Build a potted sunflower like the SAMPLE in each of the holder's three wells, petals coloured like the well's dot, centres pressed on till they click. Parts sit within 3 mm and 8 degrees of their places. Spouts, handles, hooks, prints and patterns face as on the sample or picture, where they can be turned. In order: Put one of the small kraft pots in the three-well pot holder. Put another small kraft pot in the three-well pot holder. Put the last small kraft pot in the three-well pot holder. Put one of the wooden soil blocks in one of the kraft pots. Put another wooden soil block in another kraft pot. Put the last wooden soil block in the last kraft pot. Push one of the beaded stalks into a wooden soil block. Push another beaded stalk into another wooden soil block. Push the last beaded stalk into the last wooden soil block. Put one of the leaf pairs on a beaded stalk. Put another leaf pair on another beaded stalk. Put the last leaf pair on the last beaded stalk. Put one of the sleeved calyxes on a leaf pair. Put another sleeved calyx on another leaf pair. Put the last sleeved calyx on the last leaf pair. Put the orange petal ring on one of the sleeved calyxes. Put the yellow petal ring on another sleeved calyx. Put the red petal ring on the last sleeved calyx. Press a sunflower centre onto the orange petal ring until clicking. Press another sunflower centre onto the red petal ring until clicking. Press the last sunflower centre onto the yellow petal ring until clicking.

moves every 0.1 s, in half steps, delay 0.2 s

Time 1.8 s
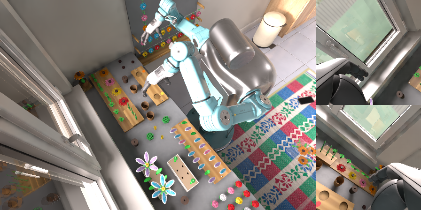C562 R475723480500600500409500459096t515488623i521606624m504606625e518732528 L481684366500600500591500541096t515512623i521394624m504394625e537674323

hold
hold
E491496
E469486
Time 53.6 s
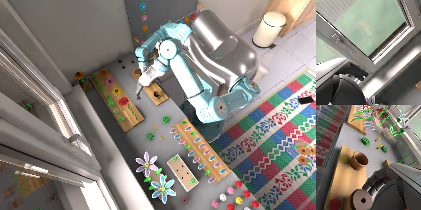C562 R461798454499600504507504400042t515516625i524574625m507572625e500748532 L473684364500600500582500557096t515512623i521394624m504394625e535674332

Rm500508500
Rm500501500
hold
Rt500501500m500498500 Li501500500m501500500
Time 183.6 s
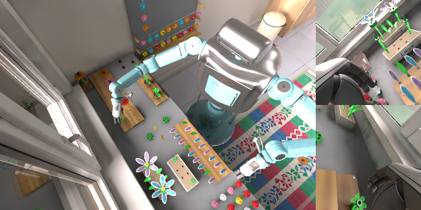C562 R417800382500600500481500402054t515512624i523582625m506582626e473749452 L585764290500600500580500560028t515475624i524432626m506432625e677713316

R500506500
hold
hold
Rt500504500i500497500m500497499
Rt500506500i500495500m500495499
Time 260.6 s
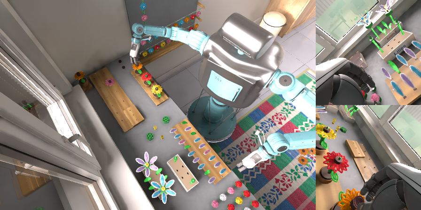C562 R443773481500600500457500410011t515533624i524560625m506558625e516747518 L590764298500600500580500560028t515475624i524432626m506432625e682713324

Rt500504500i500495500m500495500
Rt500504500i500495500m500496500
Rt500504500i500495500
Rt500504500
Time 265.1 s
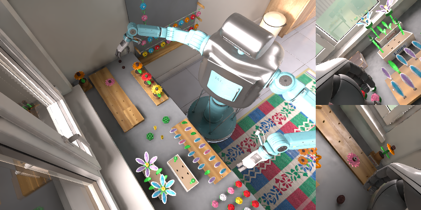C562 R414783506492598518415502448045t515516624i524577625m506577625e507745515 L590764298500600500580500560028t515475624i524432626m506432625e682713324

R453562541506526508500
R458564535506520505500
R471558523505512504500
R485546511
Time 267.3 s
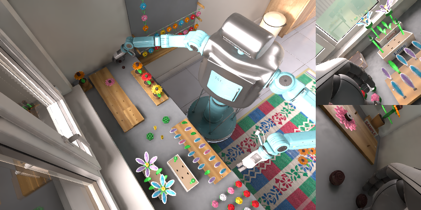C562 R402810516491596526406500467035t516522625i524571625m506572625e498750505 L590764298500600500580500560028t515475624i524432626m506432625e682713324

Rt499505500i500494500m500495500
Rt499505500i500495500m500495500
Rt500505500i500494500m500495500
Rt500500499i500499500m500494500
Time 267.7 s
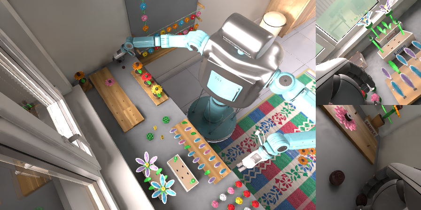C562 R402810516491596526406500467023t515527625i524565626m506565626e498750505 L590764298500600500580500560028t515475624i524432626m506432625e682713324

Rt501505499i500498499m500498499
Rt501510497i499497498m500498498
R500490500
R500472500t501510498i499496499m500497498
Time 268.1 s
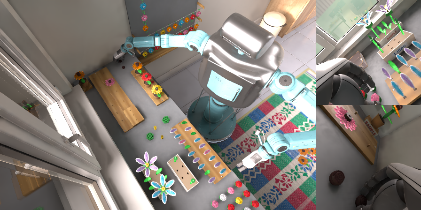C562 R402810516491596526406500467020t515527625i524563625m506562626e498750505 L590764298500600500580500560028t515475624i524432626m506432625e682713324

R500448500500496500500t501508498m500496498
R501428498500492500500
R508414491500486500500t500508498
R518408478500482500500
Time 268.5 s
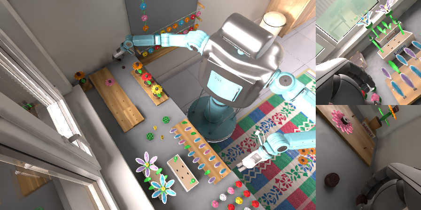C562 R402802516490596526406500465019t515529624i524563625m506563625e500747509 L590764298500600500580500560028t515475624i524432626m506432625e682713324

R532412464500478500500
R545424452500474500500
R554438441498472499500
R561452433500472497500
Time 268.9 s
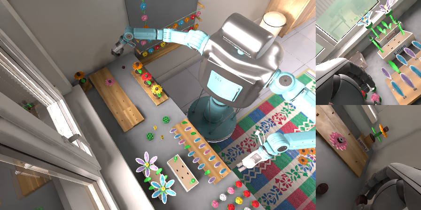C562 R407783510486596524412499453019t515529624i524563625m506563625e506745515 L590764298500600500580500560028t515475624i524432626m506432625e682713324

R565464429501470498500
R567472426500470500500
R570476425498470499500e534504513
R570478423498470499500
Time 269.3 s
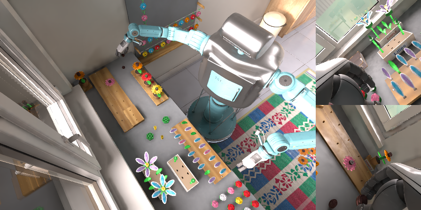C562 R420773496481596522424500435019t515529624i524563625m506563625e513747518 L590764298500600500580500560028t515475624i524432626m506432625e682713324

R568478424498470499500
R568478424498472499500
R568478424498474499500
R570482423498476499500
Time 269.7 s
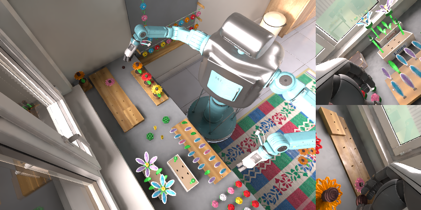C562 R434768480477596517440500420019t515529624i524563625m506563625e519747520 L590764298500600500580500560028t515475624i524432626m506432625e682713324

R568492421498480499500
R567506423497486497500
R554518438500492497500
R532528464498496499500
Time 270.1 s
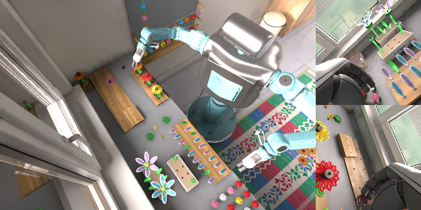C562 R449765463474596513453500412019t515529624i524563625m506563625e521749520 L590764298500600500580500560028t515475624i524432626m506432625e682713324

R514526483498498499500
R505518494
R503508497
hold
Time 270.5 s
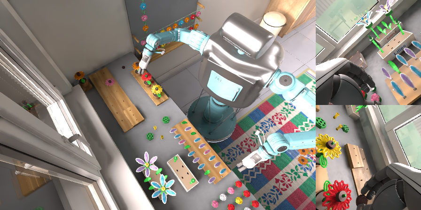C562 R455770456475596512455500410019t515529624i524563625m506563625e523750519 L590764298500600500580500560028t515475624i524432626m506432625e682713324

hold
hold
R509502495
R520506491
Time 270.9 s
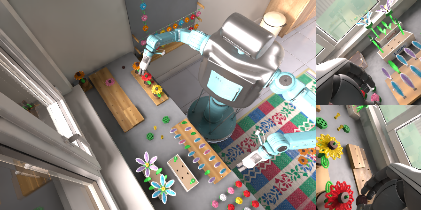C562 R456771456475596512455500410019t515529624i524563625m506563625e523750519 L590764298500600500580500560028t515475624i524432626m506432625e682713324

R522508492
R518510494
R509512495
R505512497
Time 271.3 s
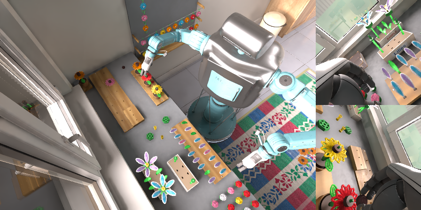C562 R460772454475596512455500410019t515529624i524563625m506563625e526752519 L590764298500600500580500560028t515475624i524432626m506432625e682713324

R503512500
R500512500
R500512500
R500510500
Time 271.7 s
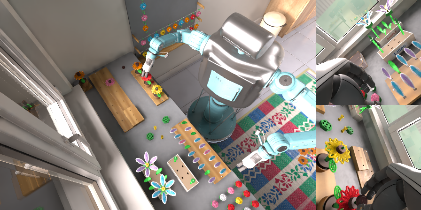C562 R460775454475596512455500410019t515529624i524563625m506563625e528752519 L590764298500600500580500560028t515475624i524432626m506432625e682713324

R500506500
hold
hold
hold
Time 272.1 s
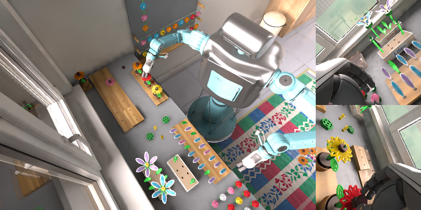C562 R460776454475596512455500410019t515529624i524563625m506563625e528753519 L590764298500600500580500560028t515475624i524432626m506432625e682713324

Rt501504499i500498499m500498499
Rt500499500i500499500m500499500
Ri500501500m500501500
Rt500499500i500502500m500502500
Rt500499500i500503500m500503500
Rt500497500i500503500m500503500
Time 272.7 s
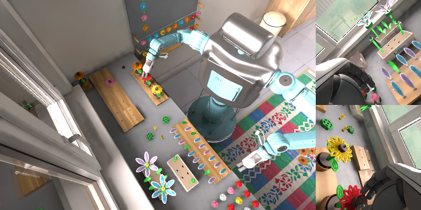C562 R460776454475596512455500410022t515527624i524564625m506564625e528753519 L590764298500600500580500560028t515475624i524432626m506432625e682713324

Rt500495500i500506500m500505500
Rm500505500
hold
hold
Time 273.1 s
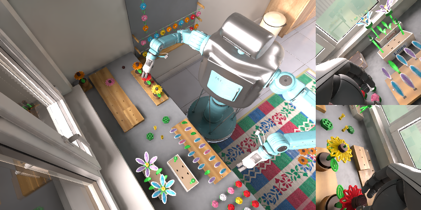C562 R460776454475596512455500410030t514524624i524569625m507569625e528753519 L590764298500600500580500560028t515475624i524432626m506432625e682713324

Rt501500500
R500496500
R500490500
R500486500
R497486503496500492500
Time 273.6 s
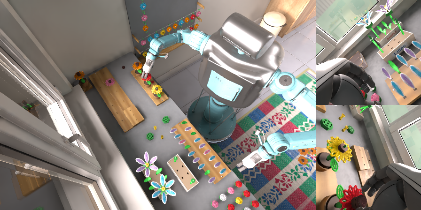C562 R460776454475596512455500410034t515522624i524571625m507571625e528753519 L590764298500600500580500560028t515475624i524432626m506432625e682713324

R495490506491500480500
R494494508486500470500
R492494509483500467500
R494496508486500473500
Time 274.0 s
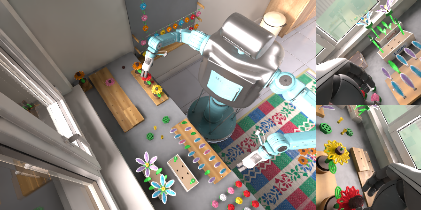C562 R460773455484598508456500410034t515523624i524571625m507571625e524751519 L590764298500600500580500560028t515475624i524432626m506432625e682713324

R497498503493500486500
hold
hold
hold
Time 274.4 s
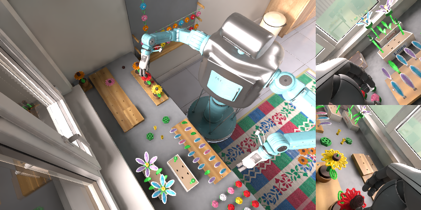C562 R460773455500600500456500410034t515523624i524571625m507571625e521750519 L590764298500600500580500560028t515475624i524432626m506432625e682713324

Rt500505500i500495500m500495500
hold
Rt500505500i500495500m500495500
Rt500504500i500495500m500495500
Rt500504500i500495500m500495500
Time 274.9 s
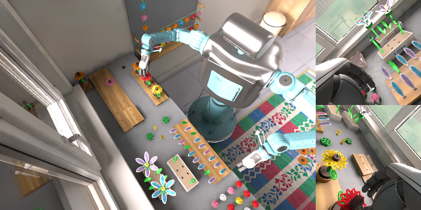C562 R460773455500600500456500410025t515527624i524567625m507567625e521750519 L590764298500600500580500560028t515475624i524432626m506432625e682713324

Rt500504500i500495500m500495500
Rt500504500i500495500m500495500
Rt500504500i500495500m500495500
Rt500504500i500494500m500495500
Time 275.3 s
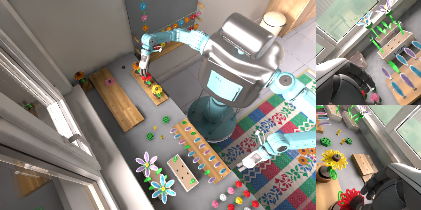C562 R460773455500600500456500410015t516531624i524561626m506561625e521750519 L590764298500600500580500560028t515475624i524432626m506432625e682713324

Rt499504500i500494500m500495500
Rt499504500i500494500m500495500
Rt500505500m500495500
R500504500t500505500
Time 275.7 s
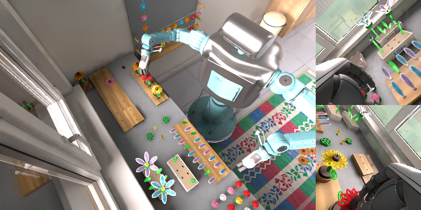C562 R460773455500600500456500410003t515536624i524554626m507555625e521750519 L590764298500600500580500560028t515475624i524432626m506432625e682713324

R500510500t500505500
R500512500t500503499i499498499m500498499
Rt501507497i499496498m499496498
Ri499496498m499496498
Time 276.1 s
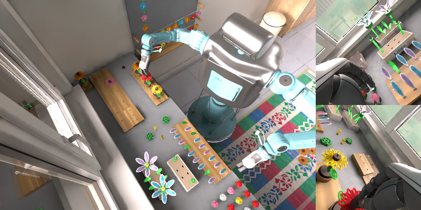C562 R460774455500600500456500410000t515541625i524551626m507551626e521750518 L590764298500600500580500560028t515475624i524432626m506432625e682713324

Ri499495499
hold
Rt501507498i499497499
Rt501508498m500497499
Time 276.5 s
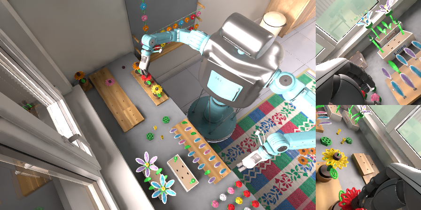C562 R460774455499600500456499410000t515541624i524549625m506550625e521750518 L590764298500600500580500560028t515475624i524432626m506432625e682713324

R500504503t501509497m500496498
R500506503i499498499
R502508501
R502510501t502513495i499495498m500495498
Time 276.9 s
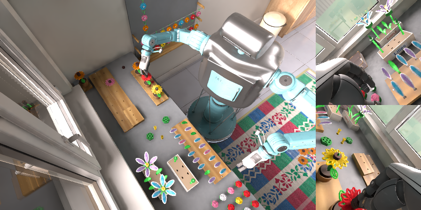C562 R460774456499600500456500410000t514541624i523547625m506549624e522751518 L590764298500600500580500560028t515475624i524432626m506432625e682713324

R503512503i499495498
R505514504
R505514504
R503514503
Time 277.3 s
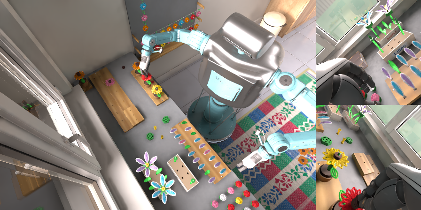C562 R460775456499600499456499410000t514540624i523545624m506547624e523751519 L590764298500600500580500560028t515475624i524432626m506432625e682713324

hold
hold
R500506500
R500500500
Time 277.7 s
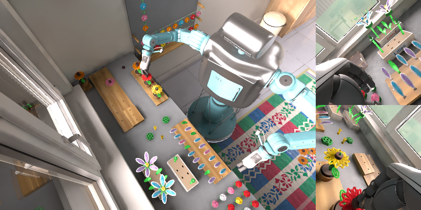C562 R461775456499600499456499410000t514540624i523545624m506547624e523751519 L590764298500600500580500560028t515475624i524432626m506432625e682713324

R498494499
R500492500t502511497i499500500m499498499
R500492500t502510497i499501500m499498499
hold
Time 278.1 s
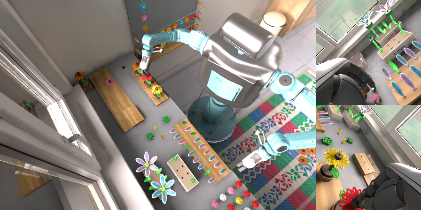C562 R461774456500600500456500410000t514541624i523546624m506548625e522751519 L590764298500600500580500560028t515475624i524432626m506432625e682713324

Rt502510497i499499499m500497498
Rt502511496i499498499
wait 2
Rt502508498i500499500m500498499
Rt501503499i501502500m499500500
Rt501502499
hold
Rt501503499i501504501
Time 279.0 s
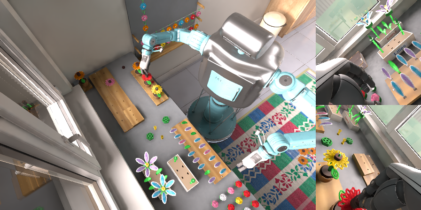C562 R461773456500600500456500410000t514540624i523548625m506550625e522750519 L590764298500600500580500560028t515475624i524432626m506432625e682713324

R500492500t501500499i501505501m500503500
R500478500t500489500i503515502m501514501
R489462509500502500500t500478501i503524502m501522501
R471452525500508500500t500478500i502525499m501523500
R449462543500512500500i499516499
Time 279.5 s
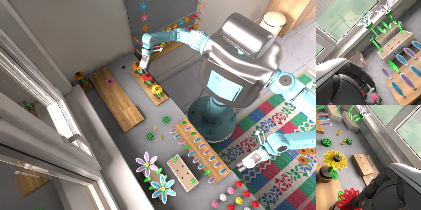C562 R461770456500600500455500410007t514535624i525556627m506558625e520749519 L590764298500600500580500560028t515475624i524432626m506432625e682713324

R434486557500514500500i498508499
R428506565500516500500t501498500
R425516568502520501500
R425522568502522501500
